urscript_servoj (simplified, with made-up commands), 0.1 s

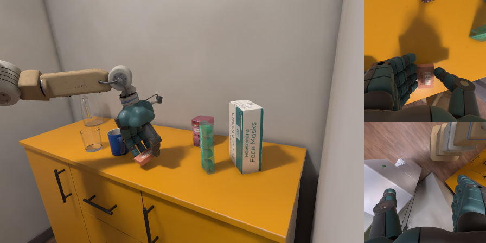R joints -20 146 141 116 -35 -49, 289 -337 348, 0 0 -100, 0 100 0, 156, tips 0 -96 181, 43 93 184, 14 93 184, -14 93 184, -43 93 184. L joints -1 44 92 -139 78 -61, 434 513 66, 22 4 -97, 45 -89 6, 45, tips 0 37 179, 43 -34 183, 14 -34 183, -14 -34 183, -43 -34 183. Torso joints 719. Camera 423 -220 396, 18 93 -32, 97 -21 -8
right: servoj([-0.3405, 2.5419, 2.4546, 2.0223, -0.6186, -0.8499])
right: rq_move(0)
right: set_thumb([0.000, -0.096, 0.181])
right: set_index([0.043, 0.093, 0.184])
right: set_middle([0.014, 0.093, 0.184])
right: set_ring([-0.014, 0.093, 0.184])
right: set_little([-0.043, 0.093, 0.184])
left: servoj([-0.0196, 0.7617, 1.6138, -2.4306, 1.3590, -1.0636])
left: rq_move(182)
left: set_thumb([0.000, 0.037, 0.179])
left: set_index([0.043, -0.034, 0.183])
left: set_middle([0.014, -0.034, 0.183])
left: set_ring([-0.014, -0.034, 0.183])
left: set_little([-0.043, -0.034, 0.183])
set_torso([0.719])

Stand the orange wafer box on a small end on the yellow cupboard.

right: servoj([-0.3419, 2.5440, 2.4532, 2.0244, -0.6168, -0.8521])
left: servoj([-0.0987, 0.8015, 1.7018, -2.4227, 1.2285, -1.1223])
left: rq_move(206)
left: set_thumb([0.000, 0.031, 0.178])
left: set_index([0.043, -0.031, 0.183])
left: set_middle([0.014, -0.031, 0.183])
left: set_ring([-0.014, -0.031, 0.183])
left: set_little([-0.043, -0.031, 0.183])
